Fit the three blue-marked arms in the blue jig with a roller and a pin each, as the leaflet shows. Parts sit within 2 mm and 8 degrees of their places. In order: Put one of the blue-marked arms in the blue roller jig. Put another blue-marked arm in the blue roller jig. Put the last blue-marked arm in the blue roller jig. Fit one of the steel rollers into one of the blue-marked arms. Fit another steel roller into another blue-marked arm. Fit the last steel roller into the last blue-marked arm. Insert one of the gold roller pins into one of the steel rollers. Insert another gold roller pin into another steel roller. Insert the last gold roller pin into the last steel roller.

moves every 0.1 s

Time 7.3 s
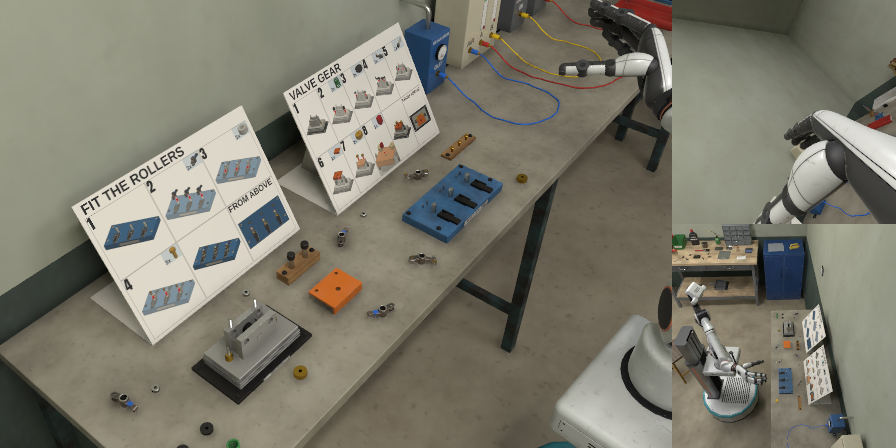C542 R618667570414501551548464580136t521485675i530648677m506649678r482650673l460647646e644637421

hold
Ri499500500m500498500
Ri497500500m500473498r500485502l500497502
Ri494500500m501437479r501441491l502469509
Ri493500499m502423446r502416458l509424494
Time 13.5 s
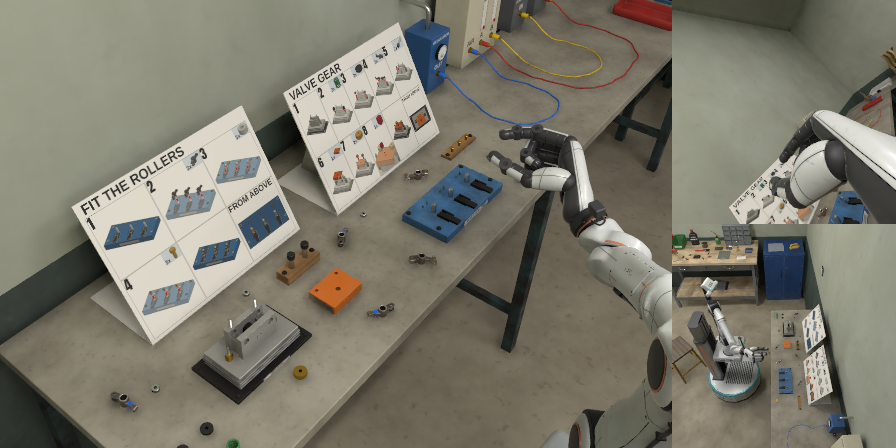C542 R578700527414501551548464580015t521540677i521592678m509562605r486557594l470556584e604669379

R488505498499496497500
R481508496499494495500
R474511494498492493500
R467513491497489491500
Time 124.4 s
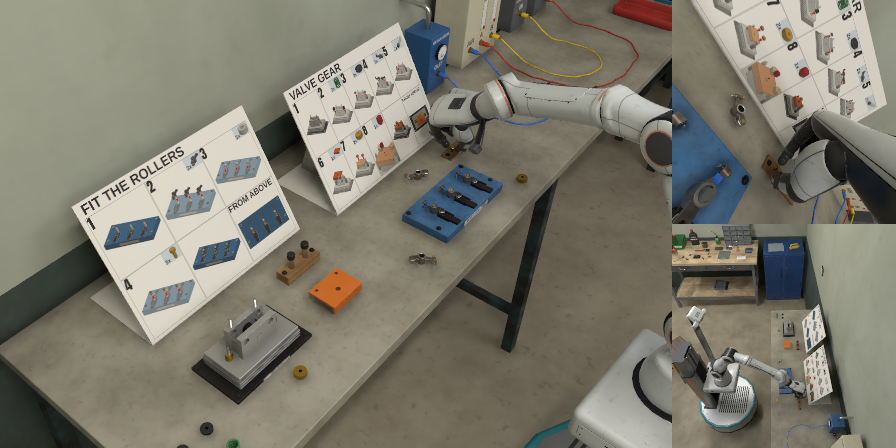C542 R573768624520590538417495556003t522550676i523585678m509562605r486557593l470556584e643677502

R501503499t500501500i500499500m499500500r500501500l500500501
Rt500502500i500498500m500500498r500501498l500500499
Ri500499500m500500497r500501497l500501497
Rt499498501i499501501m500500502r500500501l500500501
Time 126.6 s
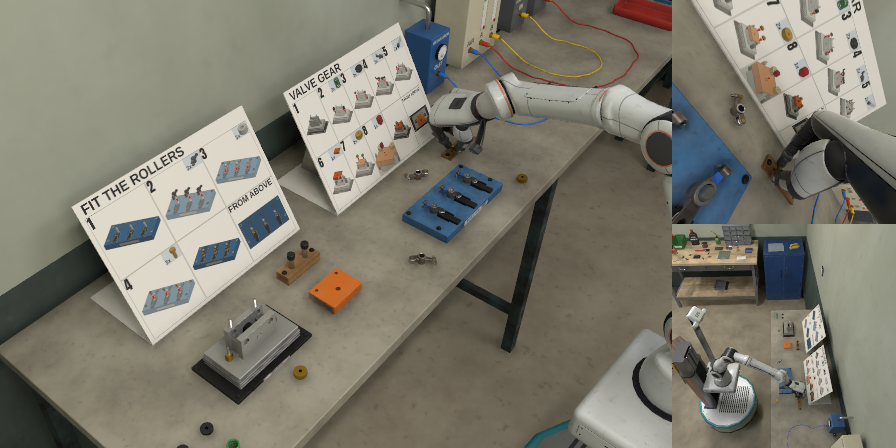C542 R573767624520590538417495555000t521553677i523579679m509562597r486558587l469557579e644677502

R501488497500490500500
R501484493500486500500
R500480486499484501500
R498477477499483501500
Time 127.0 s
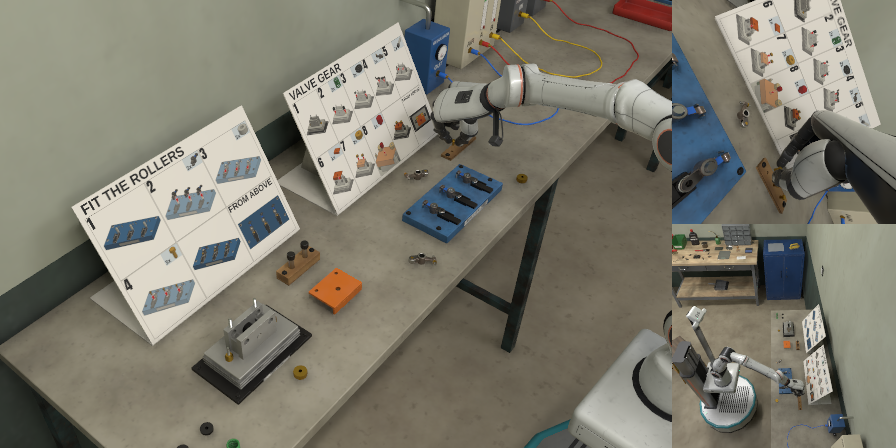C542 R572760620511590542407495536000t521553677i523579679m509562597r486558587l469557579e647675499

R496478469500482501500
R495481462500482501500
R495486459499482501500
R494490458498482501500
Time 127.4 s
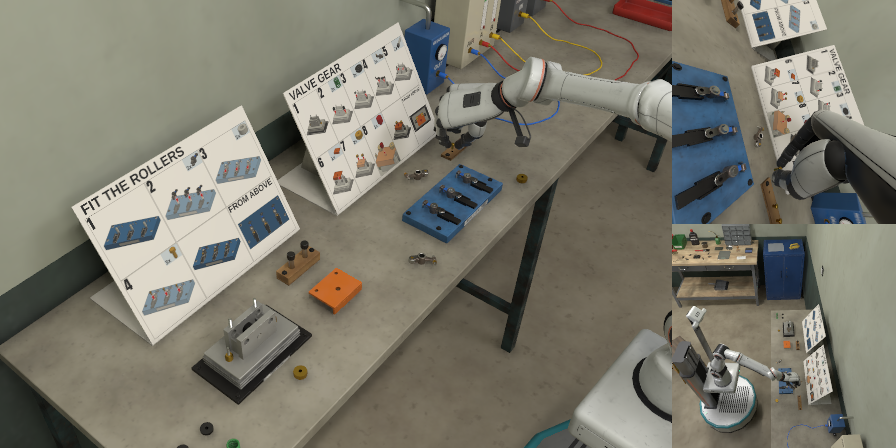C542 R569752603499589545401494509000t521553677i523579679m509562597r486558587l469557579e653671490

R494493458498482501500
R495495458498482501500
R495496458498482500500
R494498457498482500500
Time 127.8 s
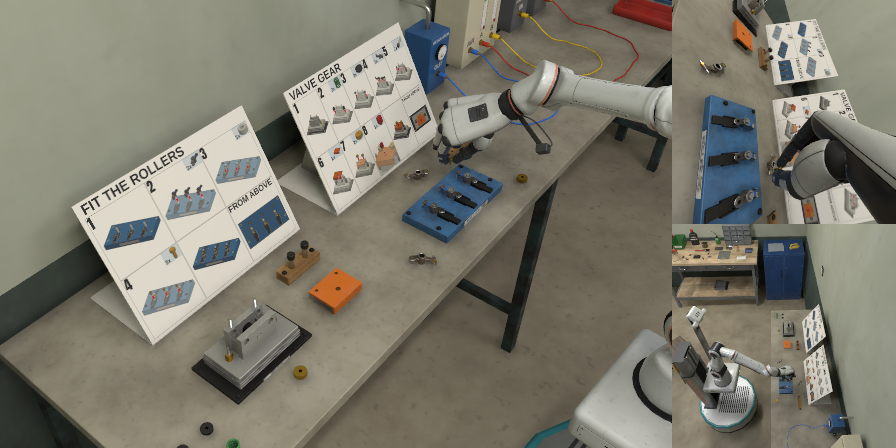C542 R565750585487589543402494482000t521553677i523579679m509562597r486558587l469557579e657668483

R494501457498482500500
R494504457498481500500
R494507458498481501500
R495509464498483501500
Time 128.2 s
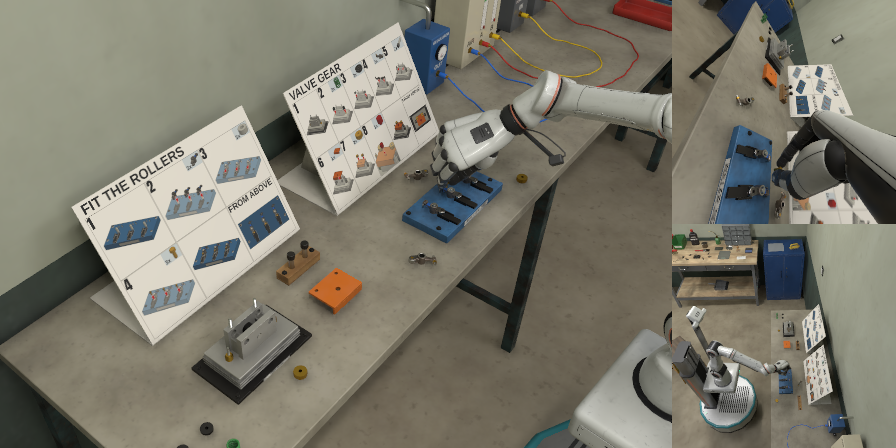C542 R562753567475589537410493456000t521553677i523579679m509562597r486558587l469557579e659667478

R497510472498485500500
R498510481498487500500
R499509490498490500500
R500507496498493500500
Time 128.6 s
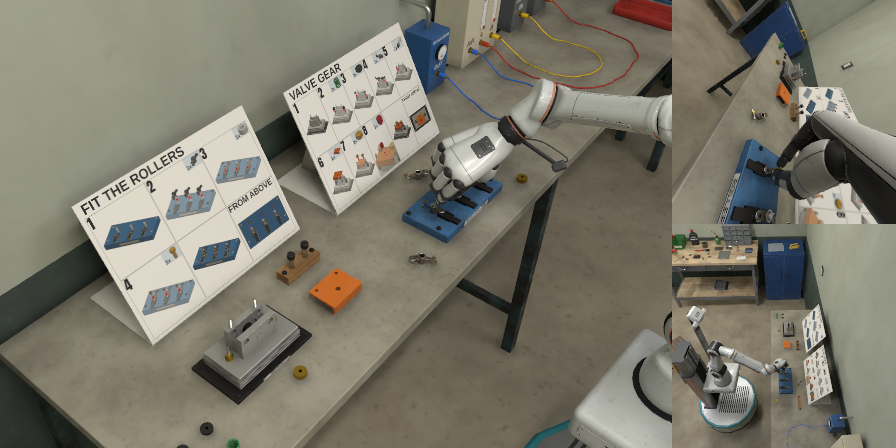C542 R560756559468589532419492441000t521553677i523579679m509562597r486558587l469557579e658667480

R501505499498495499500
hold
R501500499499499500500
R501500499
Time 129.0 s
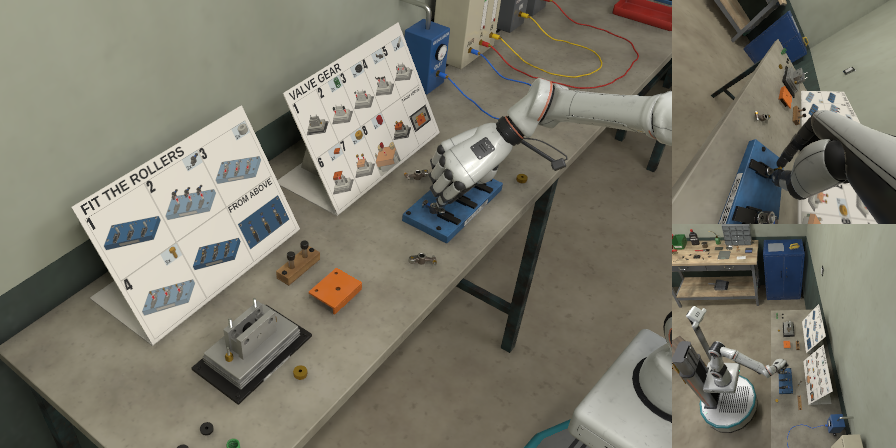C542 R560757559468590529422492439000t521553677i523579679m509562597r486558587l469557579e657668482

hold
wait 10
R501500500501500500500
R500502500
R500503500501500500500
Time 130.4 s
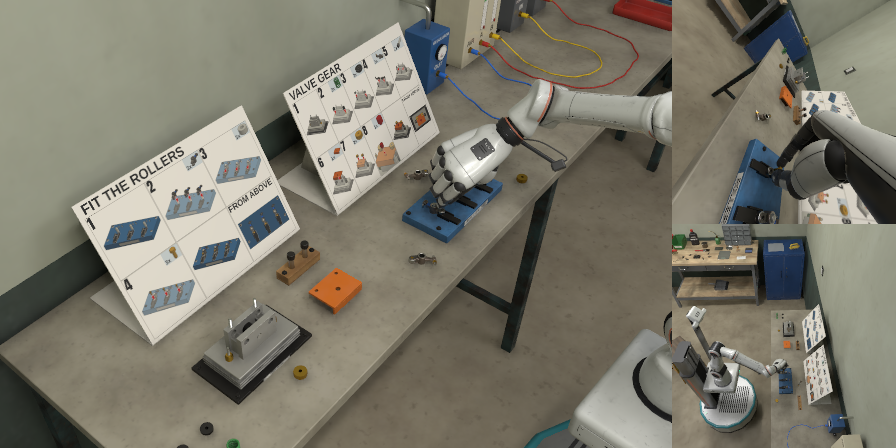C542 R560758559468590529422492438000t521553677i523579679m509562597r486558587l469557579e657668482

R501503500501500499500
R501502500
R500502500
hold
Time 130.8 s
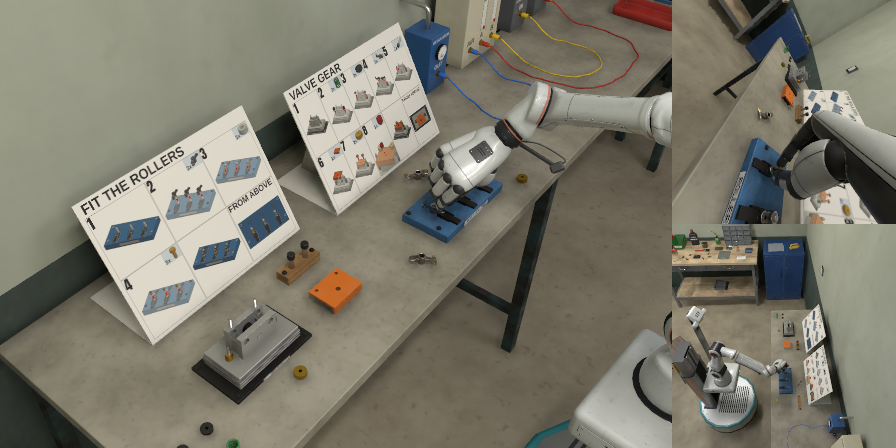C542 R560760559469590530421493438000t521553677i523579679m509562597r486558587l469557579e656668482

R500501500
R499501500
hold
R500500500
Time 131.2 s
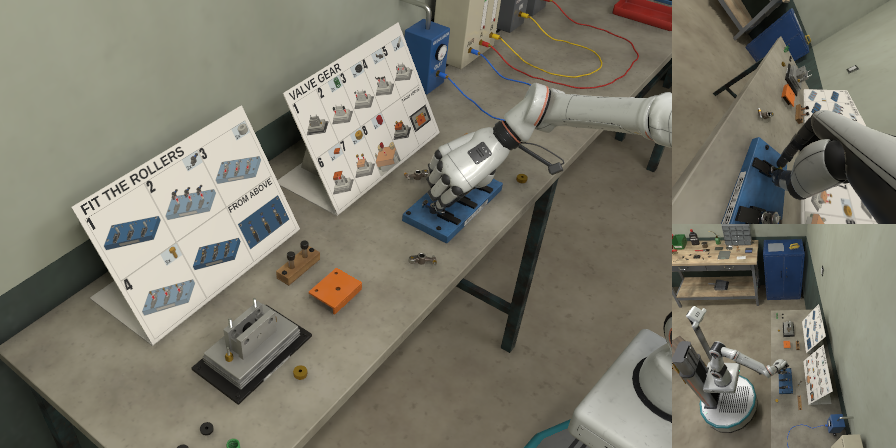C542 R560760559469590530421493438000t521553677i523579679m509562597r486558587l469557579e656668483

R501501500
hold
hold
R501499499
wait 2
